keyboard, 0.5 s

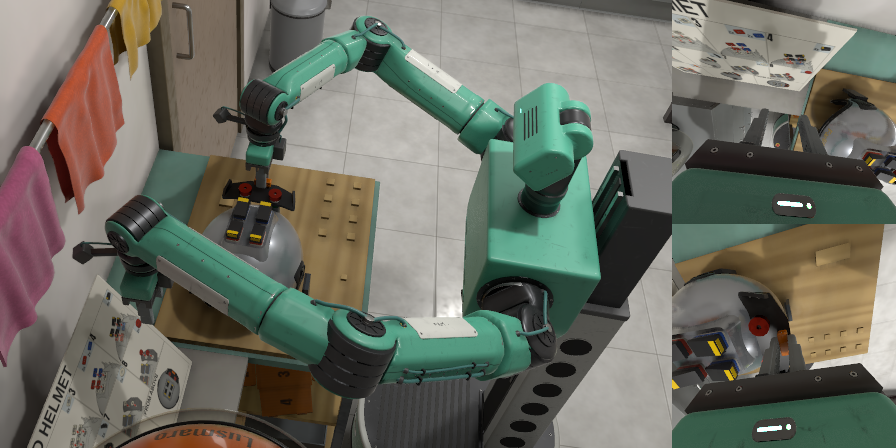R -51 1093 1058, 0 100 0, 15 0 99, 13. L -215 1038 689, 0 100 0, 11 0 99, 45. Base. Camera 1350, 7 75 65, 100 -10 0

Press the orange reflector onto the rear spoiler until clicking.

R> d1 f13 x6
